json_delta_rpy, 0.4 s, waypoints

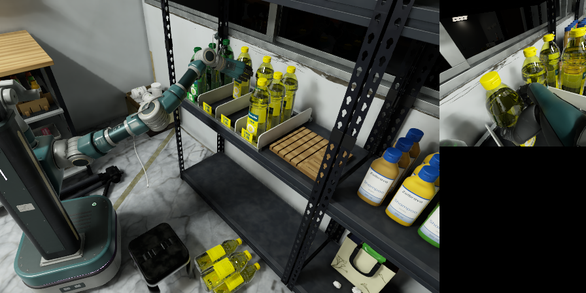R 239 -908 820, 61 -54 -58, -66 -75 0, 60, tips 15 11 125, 21 86 126, 4 86 125, -13 81 121, -27 82 109. Base. Camera -889 -469 1360, 74 -22 -64, -27 -96 1

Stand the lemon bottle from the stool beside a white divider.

{"arm": {"position": {"x": -0.9, "y": 0.1, "z": -2.5}, "rotation": {"roll": -0.2, "pitch": 0.0, "yaw": 0.0}, "grip": 0.64, "thumb": {"thumb_x": 0.0, "thumb_y": -1.5, "thumb_z": 0.0}, "index": {"index_x": 0.0, "index_y": 1.2, "index_z": 0.0}, "middle": {"middle_x": -0.2, "middle_y": 1.2, "middle_z": 0.1}, "ring": {"ring_x": 0.0, "ring_y": 1.5, "ring_z": 0.0}, "little": {"little_x": -0.1, "little_y": 1.0, "little_z": 0.0}}, "base": {"forward": -0.5, "left": 0.3, "turn_left": 0.0}}
